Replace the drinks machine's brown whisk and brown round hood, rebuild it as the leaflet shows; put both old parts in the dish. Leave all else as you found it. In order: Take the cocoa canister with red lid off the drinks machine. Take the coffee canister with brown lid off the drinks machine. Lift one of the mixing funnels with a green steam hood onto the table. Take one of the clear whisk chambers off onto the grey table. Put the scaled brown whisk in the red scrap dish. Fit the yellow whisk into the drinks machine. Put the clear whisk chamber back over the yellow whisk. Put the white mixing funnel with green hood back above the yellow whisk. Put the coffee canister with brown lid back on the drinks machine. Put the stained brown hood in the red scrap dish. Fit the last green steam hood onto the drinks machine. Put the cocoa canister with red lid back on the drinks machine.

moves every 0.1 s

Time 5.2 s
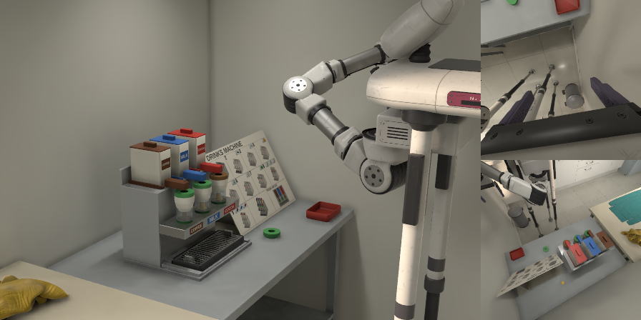C516 R622611772500600500548500588110e543587744

hold
R493501494
R483502486
R470503476
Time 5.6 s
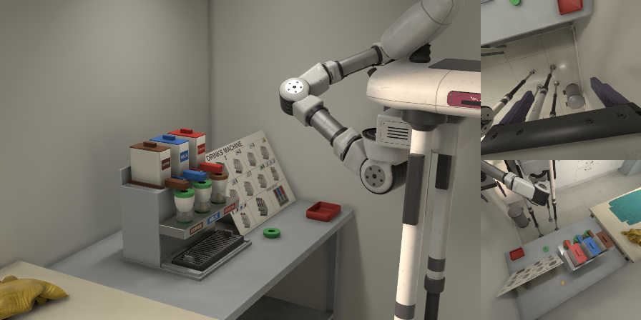C516 R619612769500600500548500588110e540588742

R461504469
R455505465e460506453
R454505464e460504445
R454505463e463502437
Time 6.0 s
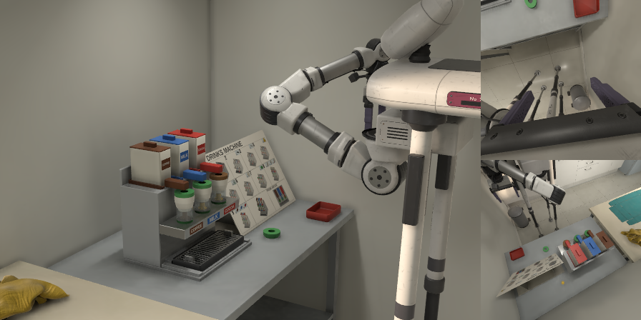C516 R600614754500600501548500588110e525591725

R454504463e467504432
R454505464500500500500e473501421
R454505463e481499413
R454505463e489500409
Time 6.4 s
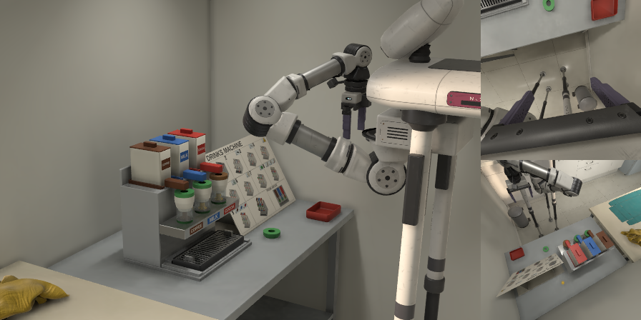C516 R583616739500600501548499588110e515592695

R454505463e498503409
R454505463e506507411
R454505463e515508414
R454505463e522510418
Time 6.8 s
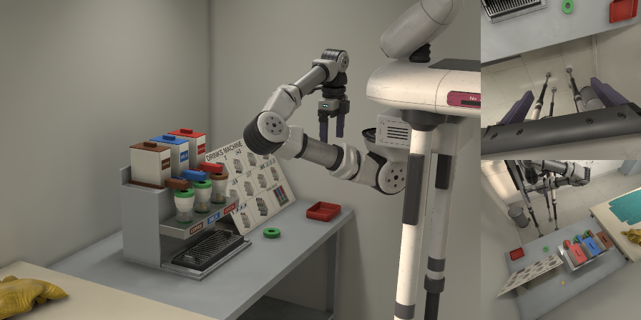C516 R565618724500600500548500588110e517595659

R454506464e530509423
R454506464e536507430
R454505463e541504437
R455505463e544502444
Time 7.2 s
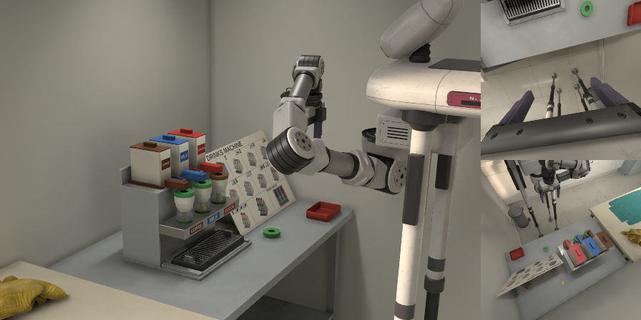C516 R547620709501600500548499588110e531598630

R455506463e546498453
R455506464e546493461
R455505464e545488469
R461505469e534490480
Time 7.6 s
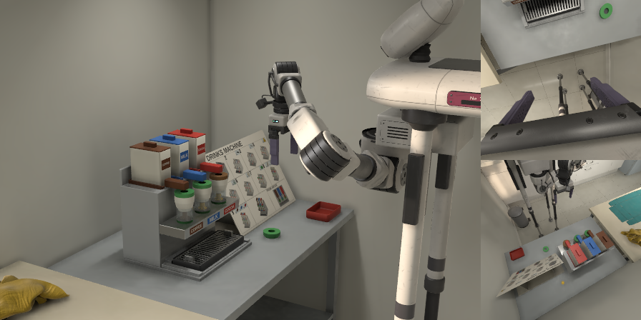C516 R530623695501600500548499588110e549597614

R470504476e522494489
R481502487e512496495
R491501495
R498500499
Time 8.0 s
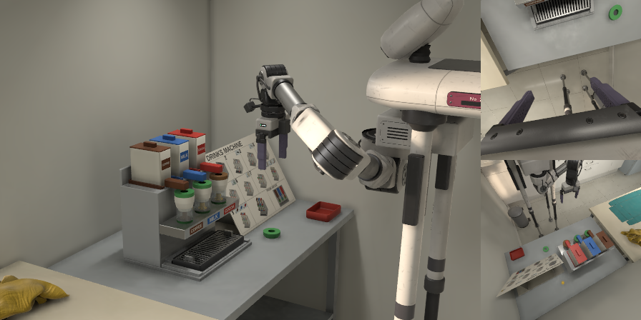C516 R523623690501600500548499588110e555595611

hold
hold
R500499500
R500495500e500493500
R500487500e500485500
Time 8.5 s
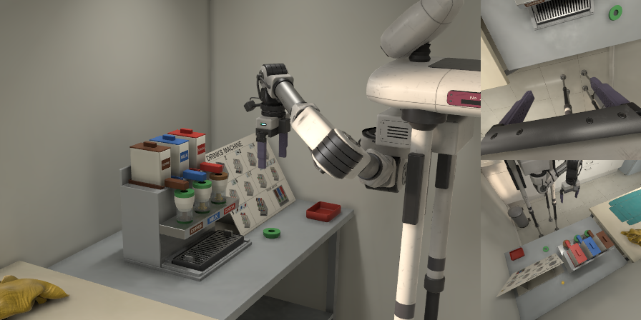C516 R523622690500600500548500588110e556595611

R500478500e500477500
R500473500e500475501
R500471501e499474502
R500473501e499475501
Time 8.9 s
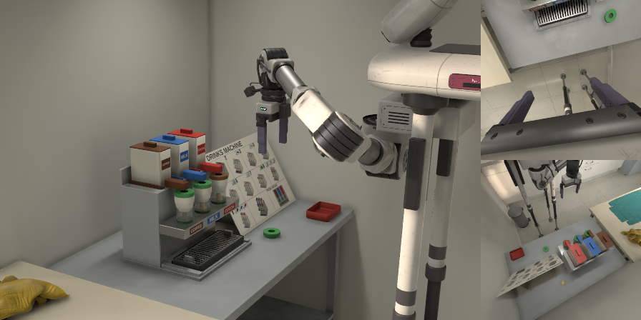C516 R523613690500600500548500588110e556585611

R500474500e500475501
R500478499e500477500
R500485500e500480499
R500493500
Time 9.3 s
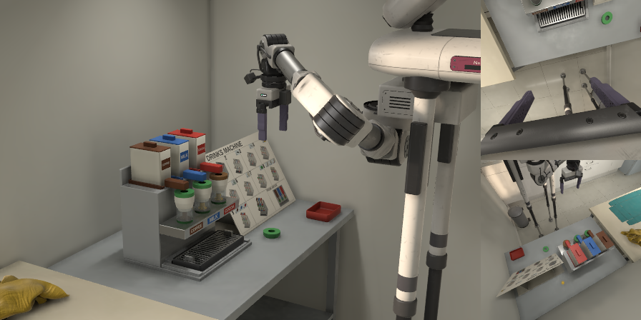C516 R523603690500600500548500588110e555576611

hold
hold
hold
hold
B502500500
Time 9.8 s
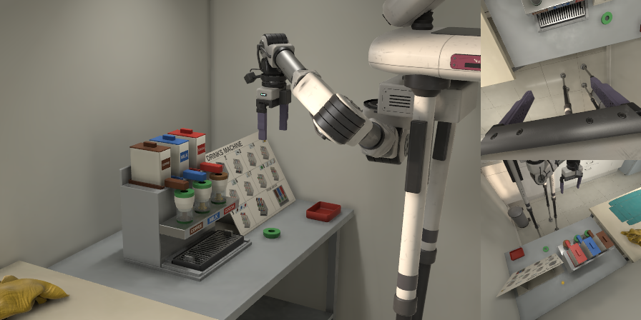C516 R523603690500600500548500588110e556575611

B511497500
B526493501
B540489501
B546488501
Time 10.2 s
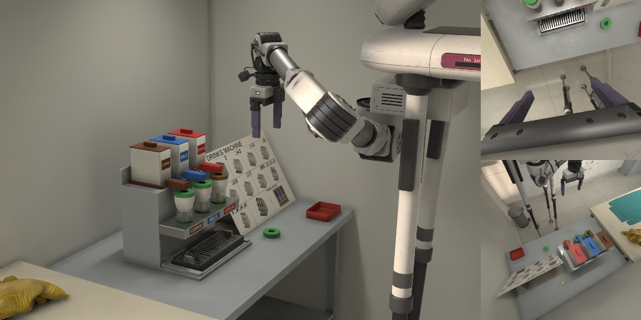C516 R517603695500600500548500588110e549575617

B541489501
B526493501
hold
hold
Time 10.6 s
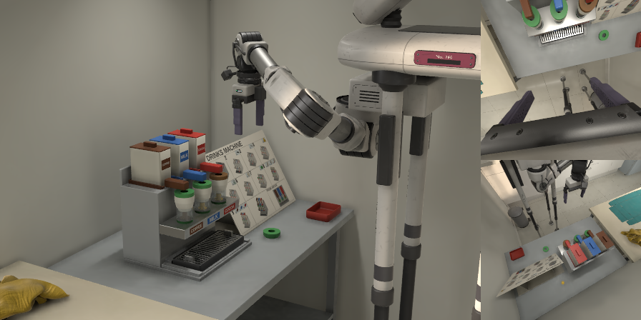C516 R507604704501600500548500588110e540575625

hold
hold
hold
hold
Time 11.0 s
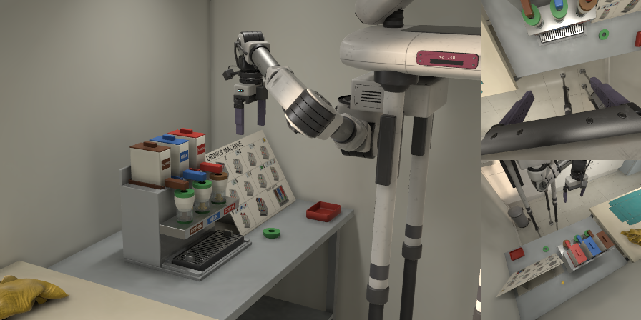C516 R508603703500600500548500588110e541575625

hold
R497500511
R492501525
R488501540
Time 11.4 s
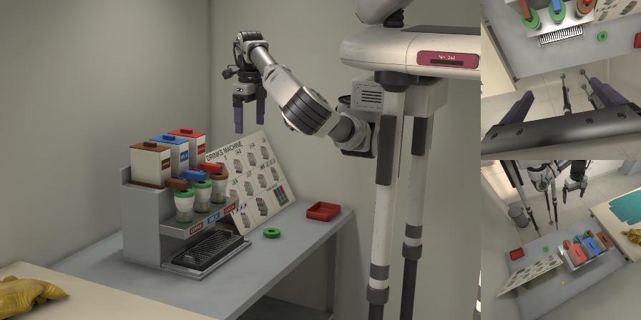C516 R507603708500600500548500588110e538573627

R485502549e468480536
R484503554e467479542
R484503556e461491546
R484503557e457502549
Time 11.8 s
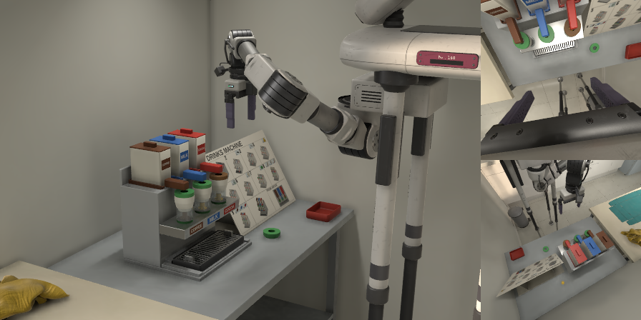C516 R501604725501600500548500588110e523566643

R485504557
R485504556500500500500
R486503556e471502553
R485503557e471509556
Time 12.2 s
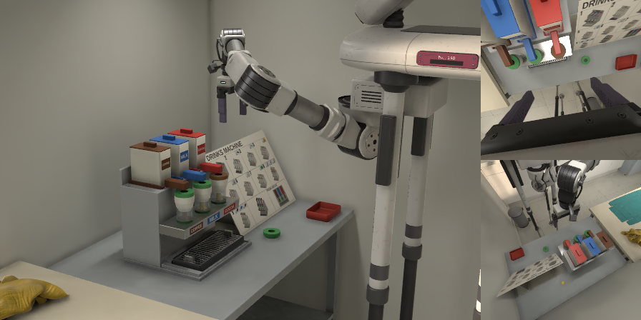C516 R495605747501600500548500588110e509567664

R486504558e476509556
R486503557
R487502557500501501500
R487502557
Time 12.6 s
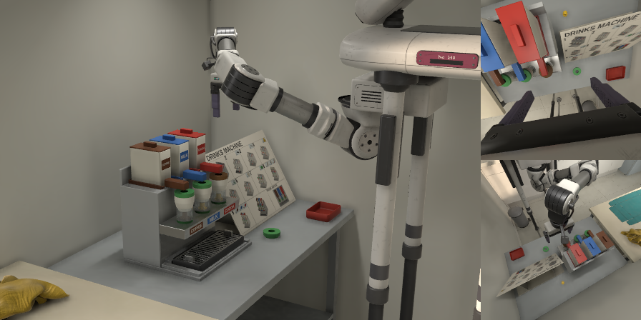C516 R489606770501600500548500588110e501569687

R488503557
R488503557
R488503557
R488503557
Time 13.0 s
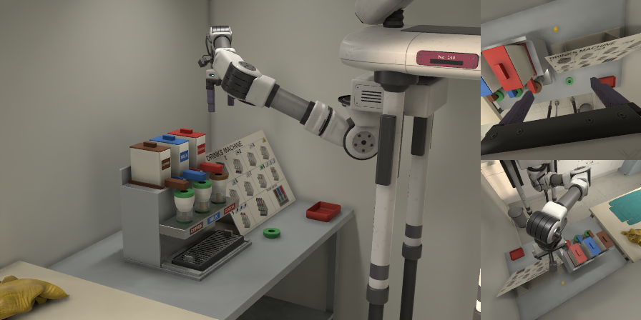C516 R484607793501600500549500587110e501570710

R489505556500500501500
R490508554
R491510550
R494513537
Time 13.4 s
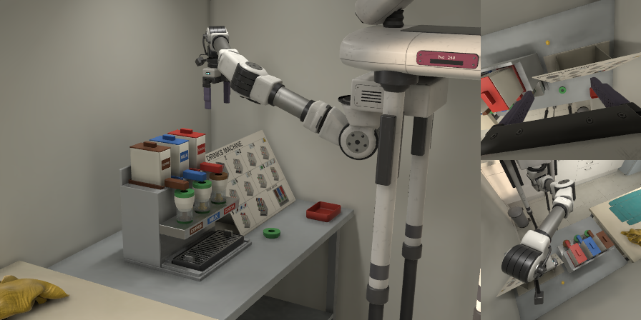C516 R479609817500600500549500587110e507574735

R496514522
R497510509
R498504503500500500500
hold
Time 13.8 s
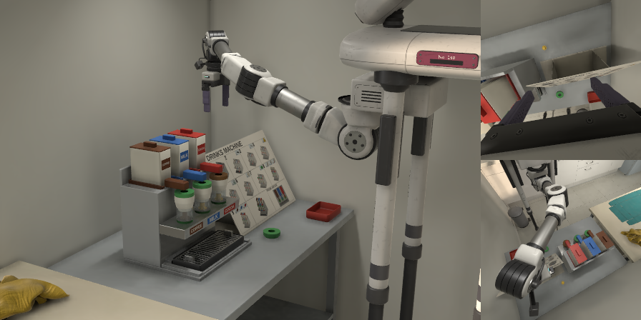C516 R478613823500600500549500587110e509577742

hold
hold
R496498490
R492495480
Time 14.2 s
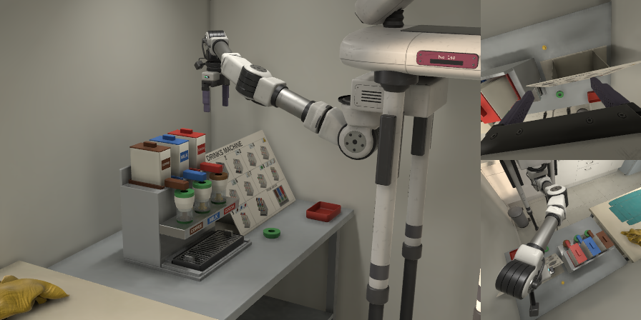C516 R477613823500600500549500587110e509577741

R486493467
R484493459500500500468
R482495453
R483497450
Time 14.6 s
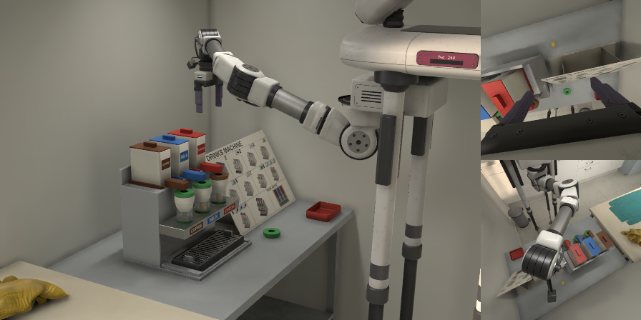C516 R472610807500600500549500587110e503575726

R483499450
R483501450500500499500
R484505450e494498452
R484508450
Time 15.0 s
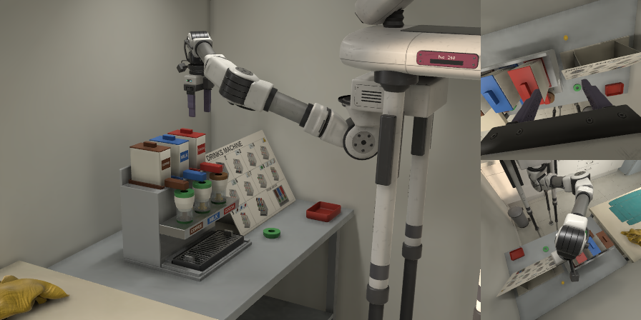C516 R466610789500600500549500587078e499574706

R485511453500500500500
R487514458
R491516469
R495514482
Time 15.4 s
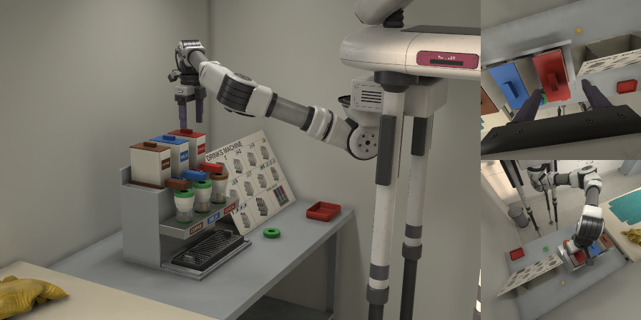C516 R460616770500600500549500587078e498576690

R498509493
hold
hold
hold
R499511500
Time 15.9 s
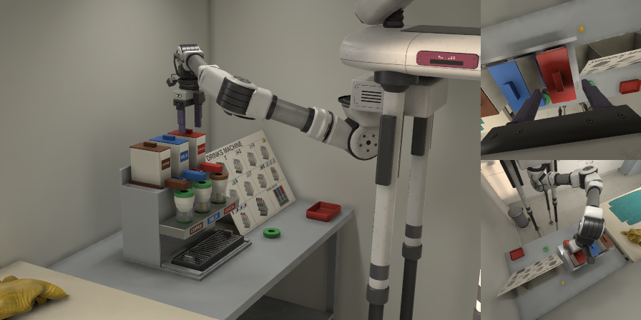C516 R460619768500600500549500587078e498577688

R499522500
R499531499
R499531500
R499529500
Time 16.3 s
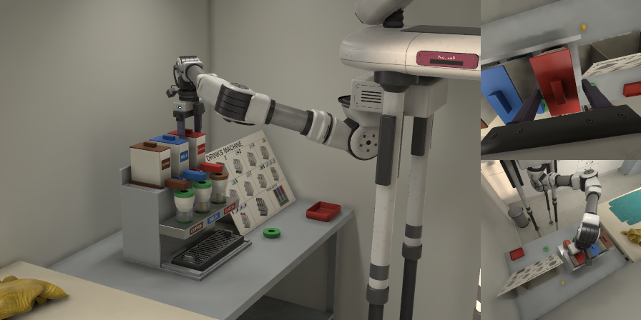C516 R460627768500600500548500587078e497582687

R499524500500500500472
R500515500
hold
R500501500
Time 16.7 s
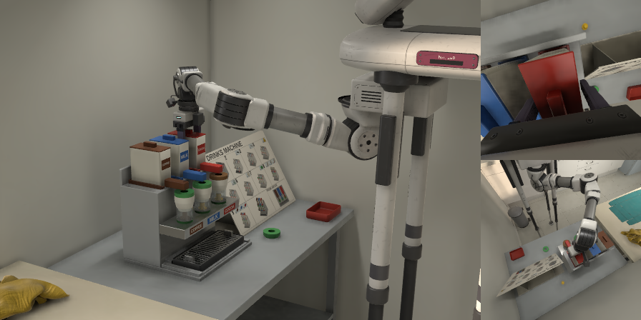C516 R459635768500600500548500588065e496585686

hold
hold
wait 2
R500493500
R500485500
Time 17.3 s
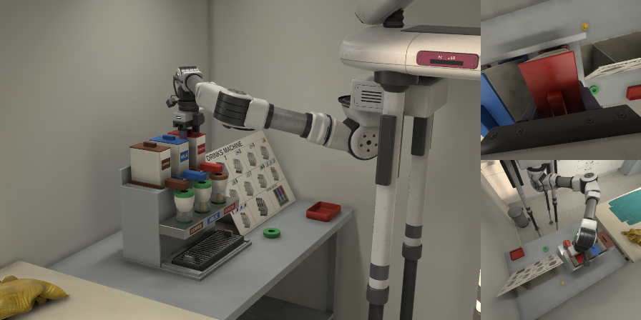C516 R459635768500600500548500588056e496585686

R500476500
R500473500
R500475500
R500482500
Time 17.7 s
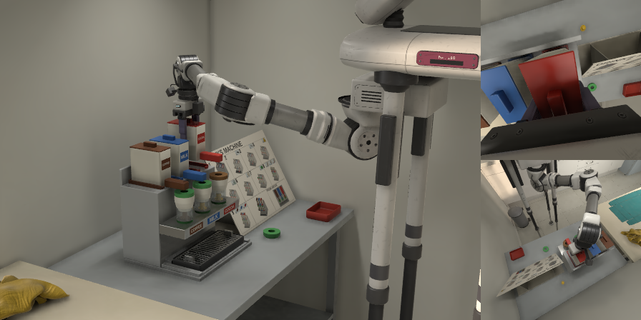C516 R459627768500600500548500587056e497580687

R500490500
R500496500
hold
hold
hold
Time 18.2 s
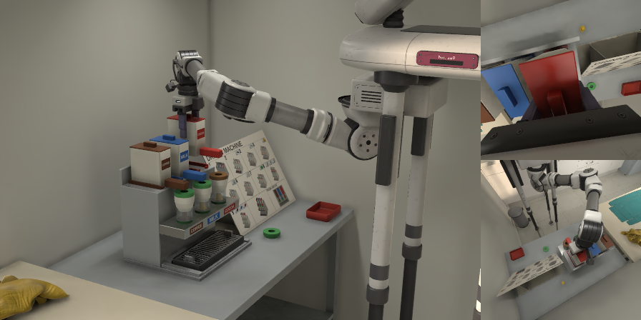C516 R459623768500600500548500587056e497579688

R510497494
R520495488
R533494479
R541495473500499500500
